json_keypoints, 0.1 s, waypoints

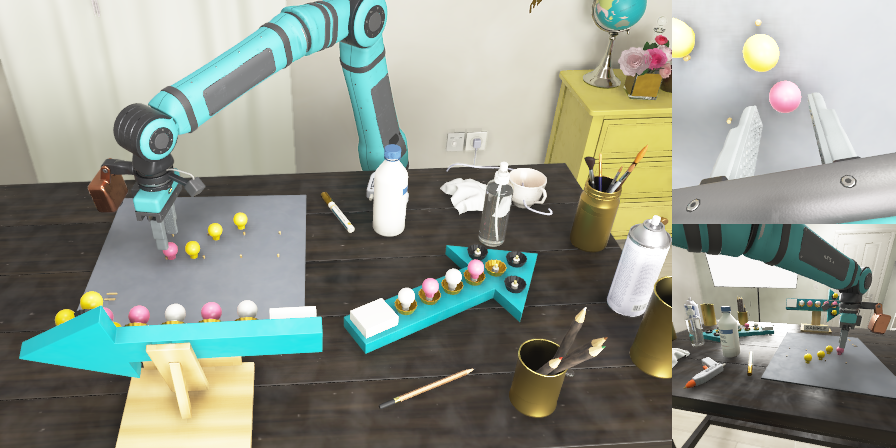R 720 -267 59, 0 0 -100, 98 18 0, 40. Camera 1551 369 834, -75 -27 -60, -33 94 0
{"arm": {"points": [719.9, -267.6, 179.4, 690.5, -272.8, 59.4, 749.3, -261.9, 59.4]}}

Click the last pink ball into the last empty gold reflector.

{"arm": {"points": [719.6, -267.4, 162.5, 690.2, -272.5, 42.5, 749.1, -262.1, 42.5]}}
